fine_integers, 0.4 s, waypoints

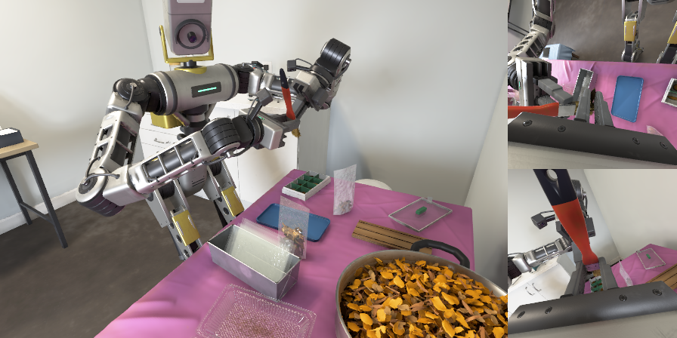R 449 -31 326, 6 100 -7, 97 -8 -25, 25. L 418 9 306, -25 -60 -76, -10 80 -60, 9. Base. Camera 845 -591 520, -62 66 -42, 74 67 -4
44885,-3059,32569,-14156,-10312,-10348,2483,41784,926,30632,168,-27208,9269,910,0,0,0

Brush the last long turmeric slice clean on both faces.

44857,-2911,32444,-14151,-10315,-10349,1511,41793,947,30632,169,-27207,9273,860,8,2,-2
